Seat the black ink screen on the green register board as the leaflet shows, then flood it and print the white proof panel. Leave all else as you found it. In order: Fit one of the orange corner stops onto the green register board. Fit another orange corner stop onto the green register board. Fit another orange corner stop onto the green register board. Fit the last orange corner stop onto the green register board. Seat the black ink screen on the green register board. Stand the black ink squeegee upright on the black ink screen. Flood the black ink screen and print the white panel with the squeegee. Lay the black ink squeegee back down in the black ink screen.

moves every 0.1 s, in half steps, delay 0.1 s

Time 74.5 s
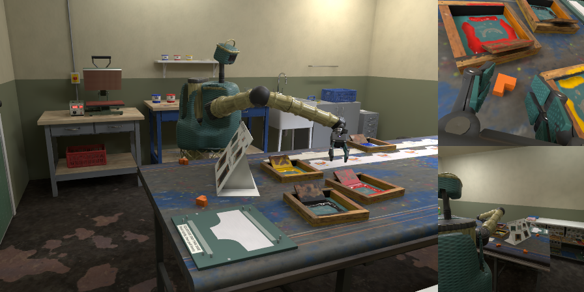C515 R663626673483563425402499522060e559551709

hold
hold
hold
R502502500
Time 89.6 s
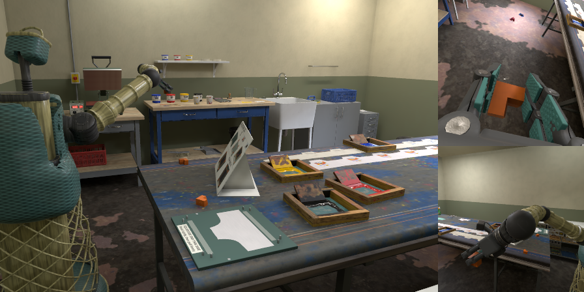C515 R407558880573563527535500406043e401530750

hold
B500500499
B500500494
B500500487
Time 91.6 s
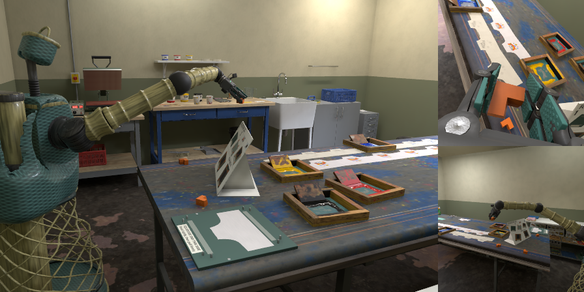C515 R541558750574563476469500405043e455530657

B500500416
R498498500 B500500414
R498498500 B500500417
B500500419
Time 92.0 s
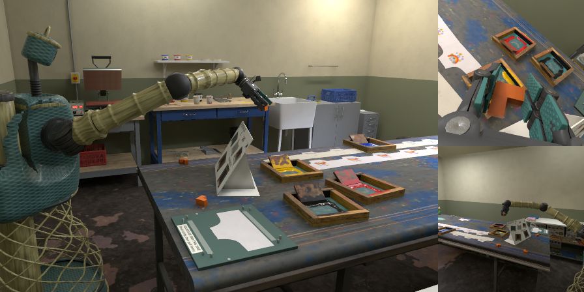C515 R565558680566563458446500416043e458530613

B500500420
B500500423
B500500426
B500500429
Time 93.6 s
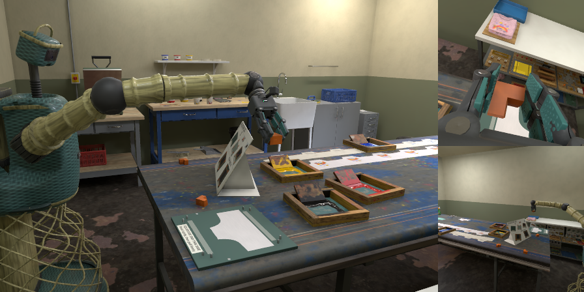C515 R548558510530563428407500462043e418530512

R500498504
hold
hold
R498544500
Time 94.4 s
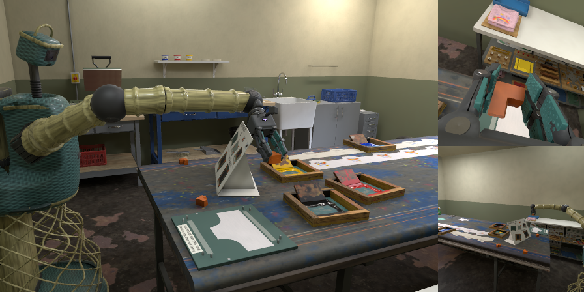C515 R548579510530562428407500462043e419538508

R492604499
R494606500
R496608500
R494606500
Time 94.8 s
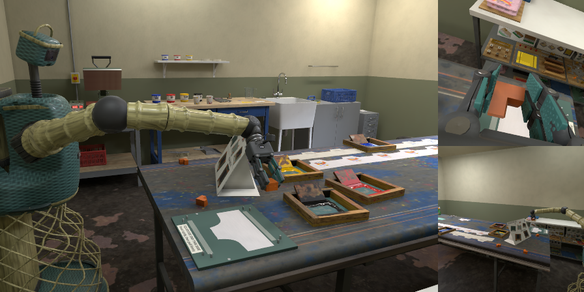C515 R547600509529563428407500463043e421544506

R494604500
R494594502500500500500
R496582504
R498556502
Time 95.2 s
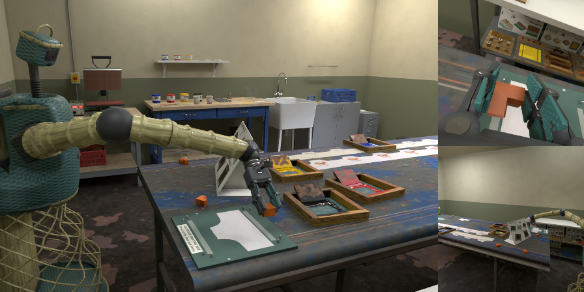C515 R546622509528563428407500463043e424552505

R498532500
R498512504
R498502504
hold
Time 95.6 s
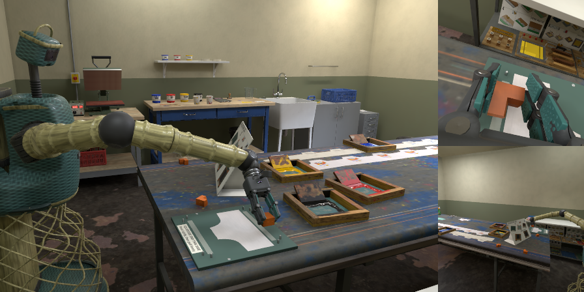C515 R546629510528563428407500463043e425556506

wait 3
R498498500
R498498498
hold
hold
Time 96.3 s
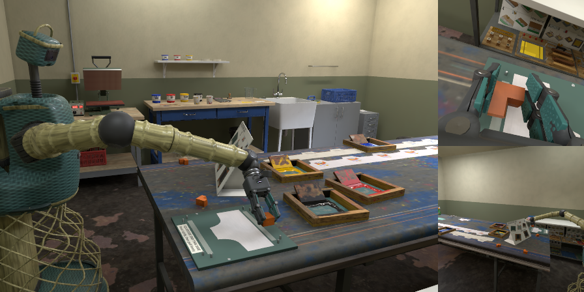C515 R546629509528563428407500463043e425556506

hold
R515498479
R533500456500502502500
R542502447
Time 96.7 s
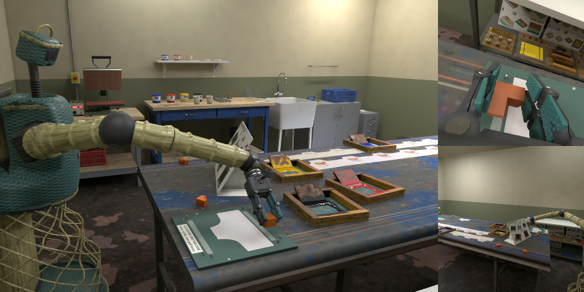C515 R549629506528563428407499464043e425556506

R539502451
R526508466498500500500
R513516483
R506520494
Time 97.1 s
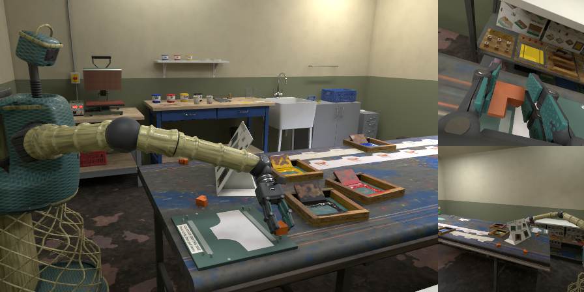C515 R556631497526563427406498465043e429561510

R500516496
R496512498
R498510504
R500510504
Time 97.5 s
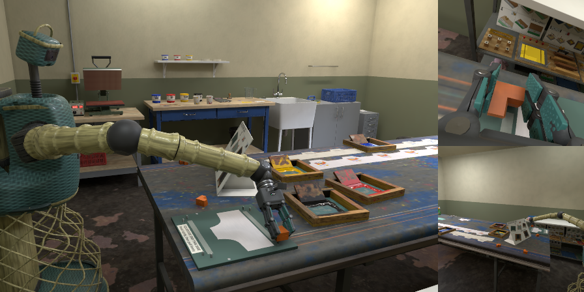C515 R556635496526563427406498465043e429563510

R500510502
R498508500
R498502502
R496496500
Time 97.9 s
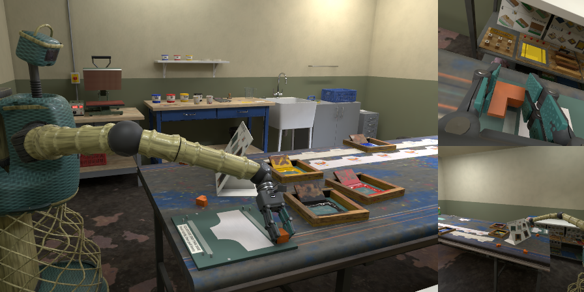C515 R556637496527563427406499465043e430564511

hold
R498496500
R498502500
R498506500
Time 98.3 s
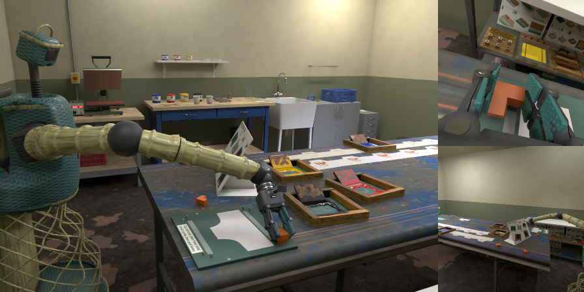C515 R556637496527563427406499465043e430564511

R498508500
R498504500500500500520
hold
hold
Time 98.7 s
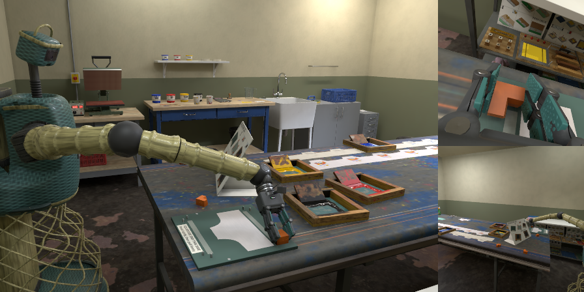C515 R556638496527563427406499465050e430565511

R500498502
R500494504
R498476506
R497458508
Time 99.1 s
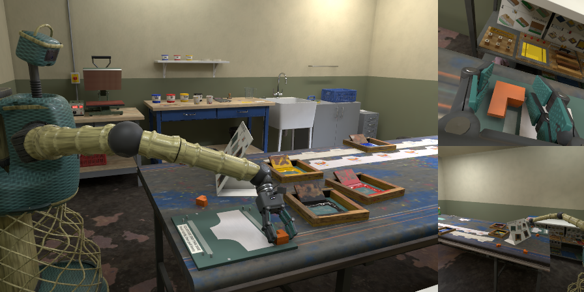C515 R556638496527563427406499465063e430565511

R495448512
R487450517500500500509
R456458531500498502500
R423468545502496502500
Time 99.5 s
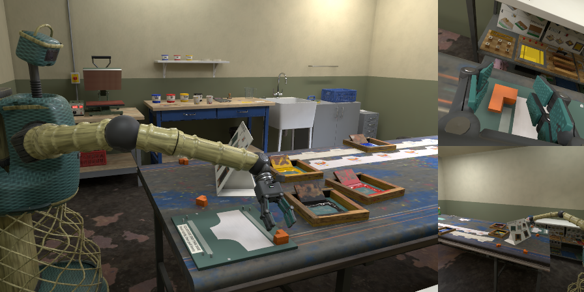C515 R552627500527563427407498464072e426557507

R408474558504496504500e450468440
R409478566504494506500
R417484574504494506500
R418486579504492506500
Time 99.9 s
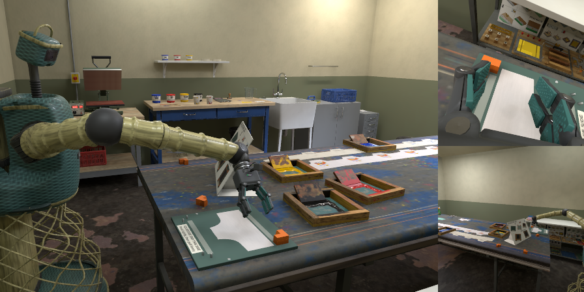C515 R535623512529565430409497459072e418552498

R420486581505492508500
R422486583505492508500
R428490587505490508500
R430492591505488508500
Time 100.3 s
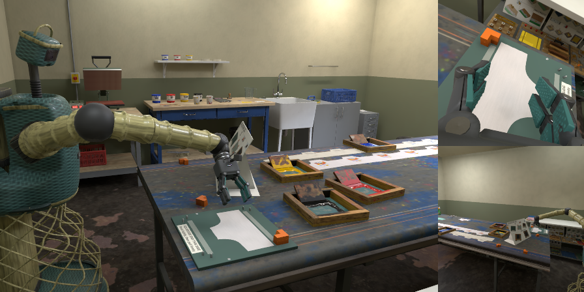C515 R518620529531569434412495453072e413548492

R431492593507488509500
R435494594507488509500
R439496596505486508500e509492515
R441496600505484508500
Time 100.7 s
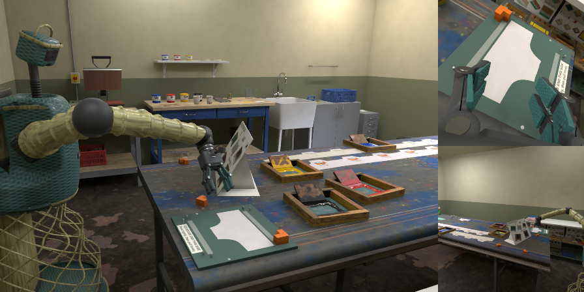C515 R503618549534573440418492444072e411544493

R441496602507484509500
R443496600507484509500
R445496604507482509500
R447498605506482506500
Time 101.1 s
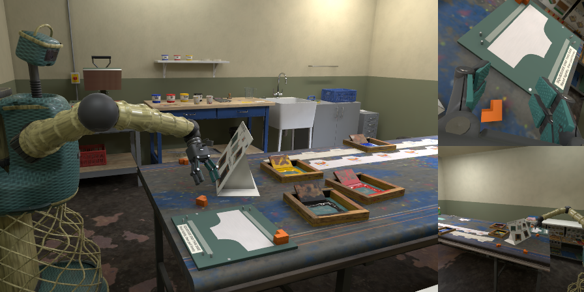C515 R491618570537577448426491434072e414541497

R449500605506482506500
R449500605508480507500e523490542
R451500605508478507500e525492544
R453502607508478507500e526490552
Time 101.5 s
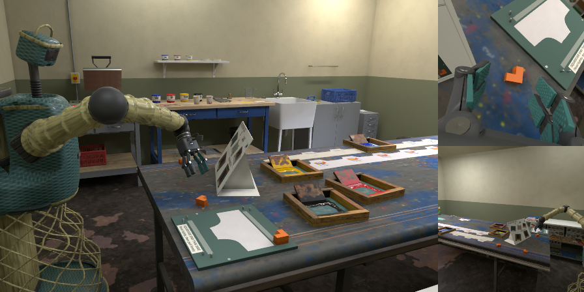C515 R479617592541581457437491423072e418537506

R454502609508478507500e526486558
R456502609508476505500e526490558
R458502609506474502500e528490562
R460504610506474502500e528492566
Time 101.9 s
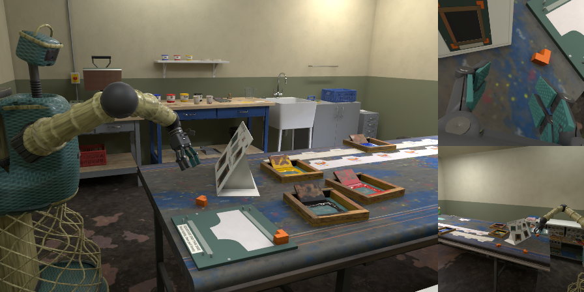C515 R470618614545584468451493413072e424534518

R462504612506474502500e525494568
R462502612508474503500
R464504612508472501500
R468506614506470500500
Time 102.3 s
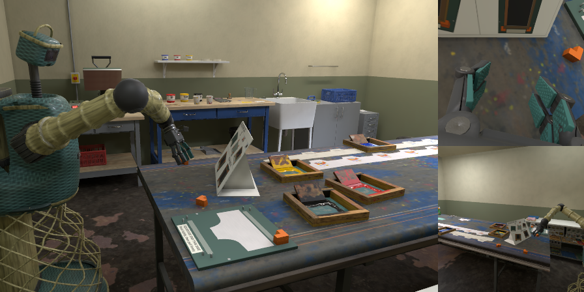C515 R462618638549585480469495405072e429533533

R468506614506468498500
R470504614506468496500e519504573
R472506612506468496500e519510573
R476508617506468494500e517510577
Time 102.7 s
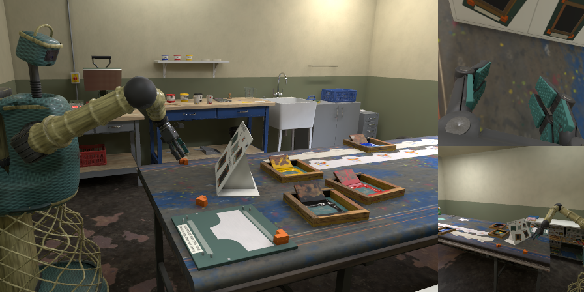C515 R455619661553584494491499400072e433532550

R478508617505466492500e515512579
R478506617505466490500
R480506617505464488500
R484508615505464488500
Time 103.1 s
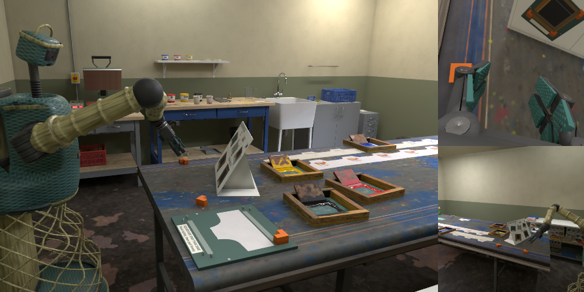C515 R450621686558581510515501401072e436533567

R488508613503464486500
R491508606503466484500
R493506566503478490500
R496502524
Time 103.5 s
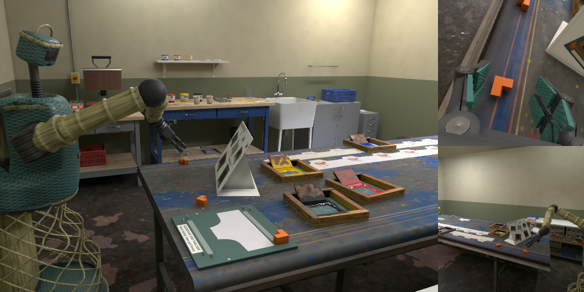C515 R448622708561575525539499408072e437535584

hold
hold
hold
hold
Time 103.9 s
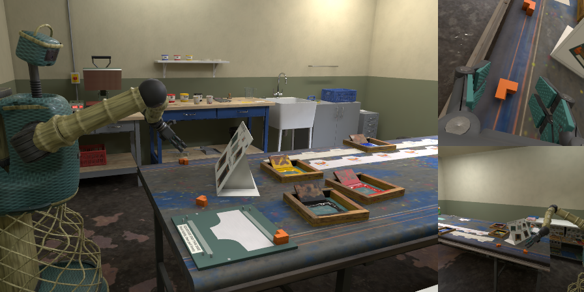C515 R448623709561575526540500408072e437536585

R502500500
R504502500
hold
hold
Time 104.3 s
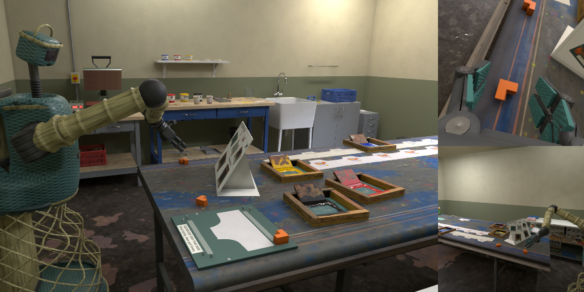C515 R448623710561575527540500408072e437536585

hold
R508522503
R518548503
R522560506
R520554505
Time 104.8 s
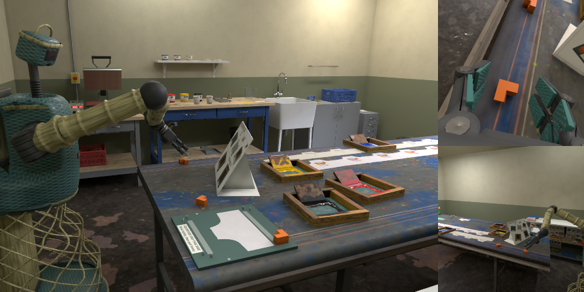C515 R450628710561575527540500408072e438539586

R516546507502500498500
R514540507
R514532507
R512524505
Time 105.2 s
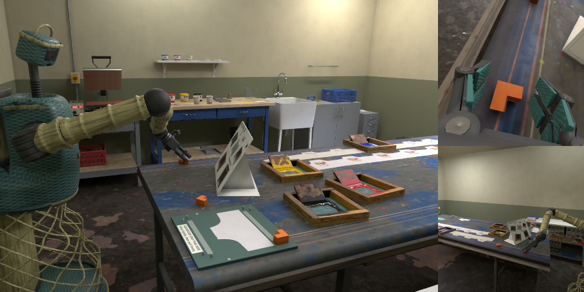C515 R455639711561574527540500408072e441547589

hold
R500504500
hold
R500500500500498500460
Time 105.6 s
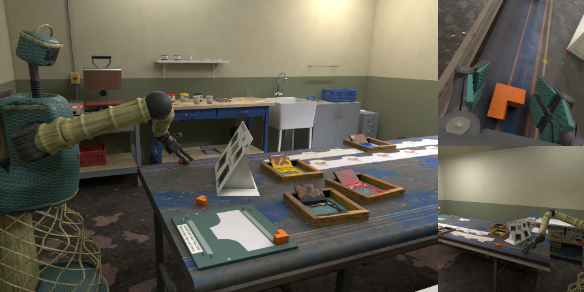C515 R456642712561574527540500408072e441548590

R500500500500498500460
R500500500500500500460
R500500502500500500460
R500500502500500500490
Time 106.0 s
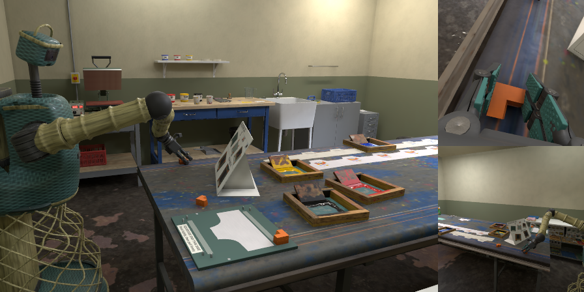C515 R456642712561574528541500409043e441548589

R500500500500500500490
R500500500500500500490
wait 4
R500480500
R500460500
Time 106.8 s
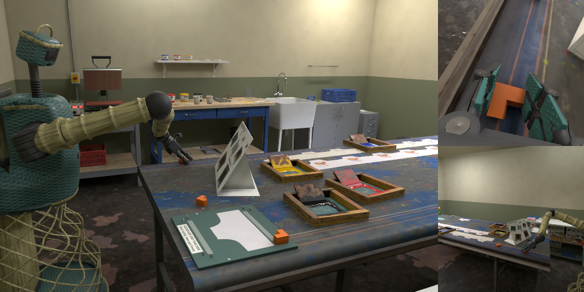C515 R456640712561574528541500409043e441547589

R498446500
R498444494
R498440466
R501438432
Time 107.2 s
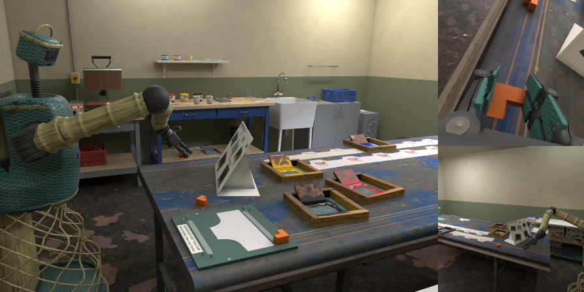C515 R456630711561574528541500409043e439542587

R508450406
R517466397e491482391
R523478393498502500500e490492387
R526484392
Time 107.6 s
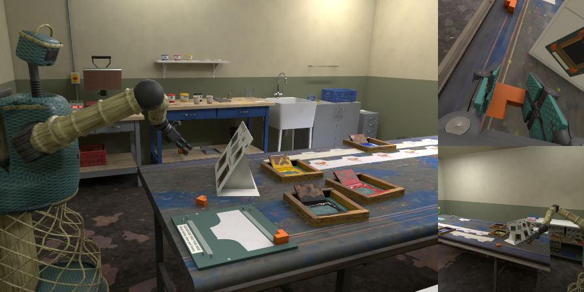C515 R458620691561574528541500409043e437535566

R528486392
R530488390
R532492390
R531492394
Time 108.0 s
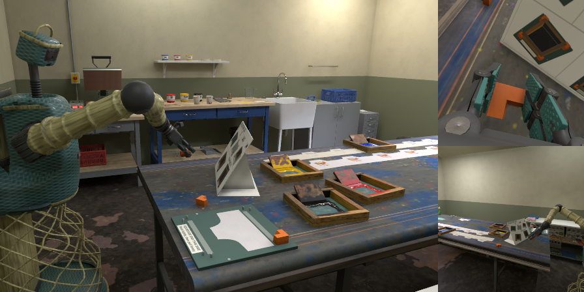C515 R464618667562574527540500409043e433535541

R531496394
R533496394500502500500
R533498394e457526397
R535498394e453530401
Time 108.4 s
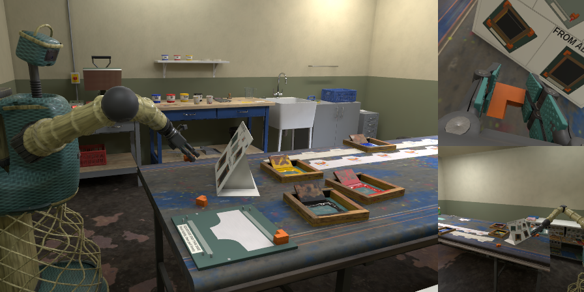C515 R471616644562574527540500408043e425538517

R537500396498502500500e450530404
R537500398
R537502398
R537504396
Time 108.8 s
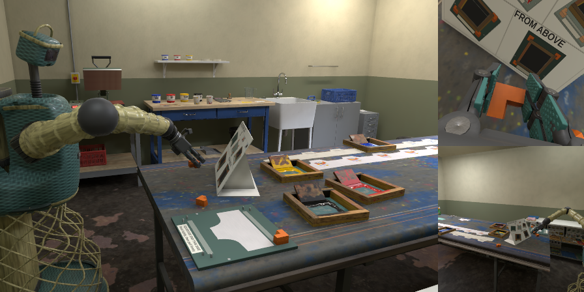C515 R479617621562574527539500408043e414544496

R541504397
R543506399500502502500
R543508401
R545508401498502500500
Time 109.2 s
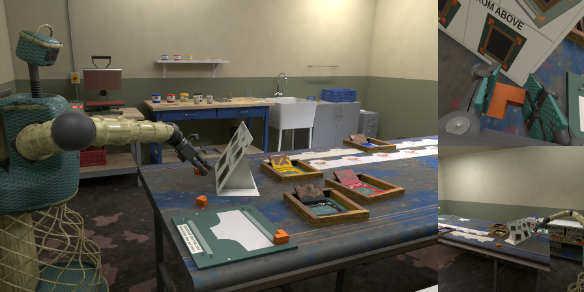C515 R488618599561574527539501408043e402552480

R545510399e453540451
R547514401e457544455
R551516403500502500500
R556518408
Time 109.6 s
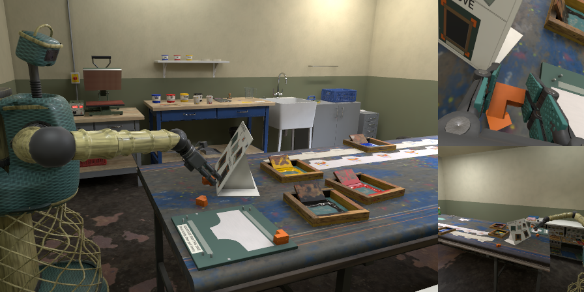C515 R499621577562574526539500408043e392560469

R558520412
R560522416
R561526430
R556526446498504498500
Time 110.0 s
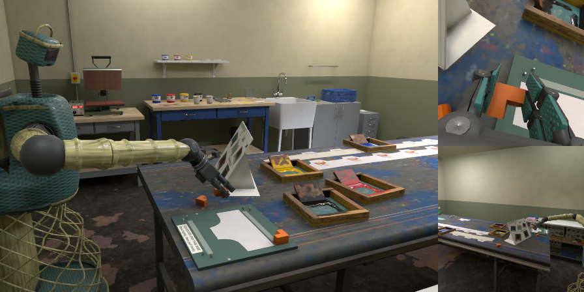C515 R512626558562574526538501408043e387565465

R540520467
R523510482
R511502493500500500500
hold
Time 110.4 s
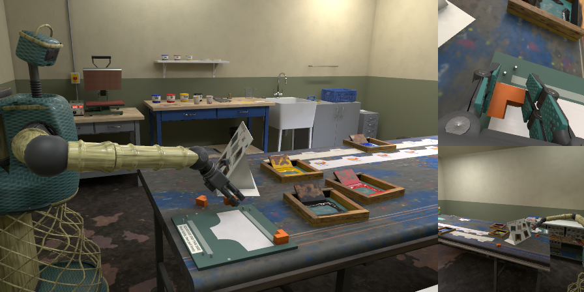C515 R520630551563574525537500407043e389565466

R500498504
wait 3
R498498502
hold
R498498502
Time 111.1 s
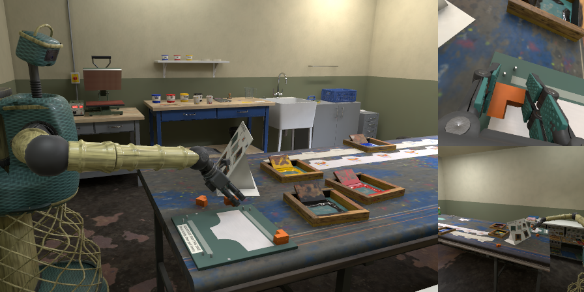C515 R520630551562574525537500407043e389565466

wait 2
R525498514500500502500
R552500526498500502500
R566502531496502504500
R562504528
